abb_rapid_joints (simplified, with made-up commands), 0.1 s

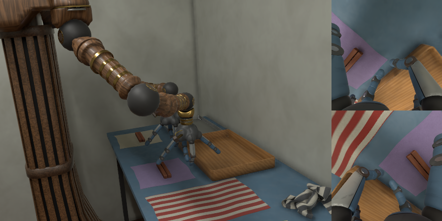R joints 66 64 -118 114 54 -78 -32, 516 -264 81, 0 0 -100, 0 100 0, 28, tips 0 -24 179, 146 0 158, 0 23 179, -146 0 158. L joints 31 42 -95 104 42 -97 -17, 510 -29 91, 0 1 -100, 0 100 1, 28, tips 0 24 178, 145 0 158, 0 -24 179, -146 0 158. Torso joints 512. Base. Camera 98 -1669 725, 22 94 -26, 97 -25 -8
T_ROB_R: MoveAbsJ [66.1,63.5,-117.7,113.7,53.9,-78.3,-32.0], v10, fine, tool0;
T_ROB_R: g_MoveTo 27.8;
T_ROB_R: Set_thumb [0.0,-23.9,179.1];
T_ROB_R: Set_index [145.6,0.0,157.8];
T_ROB_R: Set_middle [-0.1,23.5,178.6];
T_ROB_R: Set_ring [-145.5,0.0,157.9];
T_ROB_L: MoveAbsJ [30.7,42.2,-95.3,104.1,42.2,-97.2,-17.3], v10, fine, tool0;
T_ROB_L: g_MoveTo 27.7;
T_ROB_L: Set_thumb [0.0,23.7,178.5];
T_ROB_L: Set_index [145.4,0.0,158.0];
T_ROB_L: Set_middle [0.2,-23.6,178.9];
T_ROB_L: Set_ring [-145.7,0.0,157.6];
Set_torso [512.1];
Set_base [0.0,0.0,0.0];

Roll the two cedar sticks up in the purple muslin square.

T_ROB_R: MoveAbsJ [66.1,63.5,-117.8,113.6,53.8,-78.2,-32.0], v10, fine, tool0;
T_ROB_R: g_MoveTo 27.7;
T_ROB_R: Set_thumb [0.0,-23.4,178.4];
T_ROB_R: Set_index [145.9,0.0,157.5];
T_ROB_R: Set_middle [-0.1,23.9,178.8];
T_ROB_R: Set_ring [-145.1,0.0,158.3];
T_ROB_L: MoveAbsJ [28.9,42.0,-94.6,102.8,41.9,-96.6,-17.0], v80, fine, tool0;
T_ROB_L: g_MoveTo 27.9;
T_ROB_L: Set_thumb [0.0,23.8,178.5];
T_ROB_L: Set_index [145.7,0.0,157.7];
T_ROB_L: Set_middle [0.2,-24.1,178.8];
T_ROB_L: Set_ring [-145.8,0.0,157.5];
